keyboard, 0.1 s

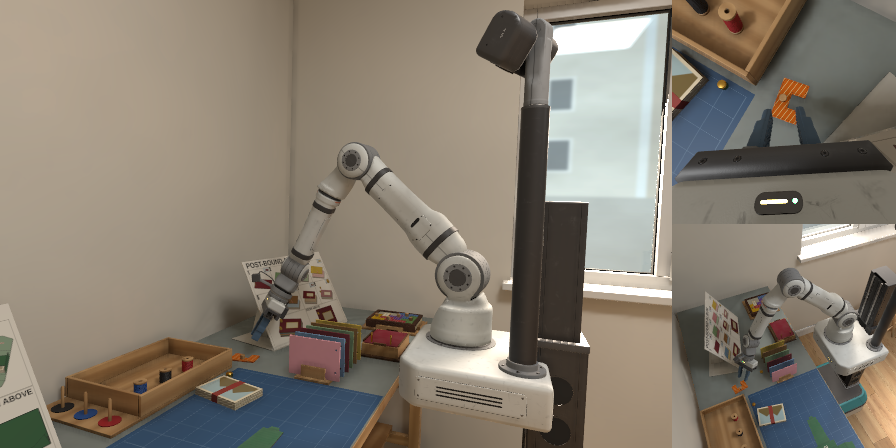R -225 401 1255, -49 87 -11, -22 0 97, 31. Camera 1277, 0 6 100, 100 -3 0

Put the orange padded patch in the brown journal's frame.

> a8 f11 s2
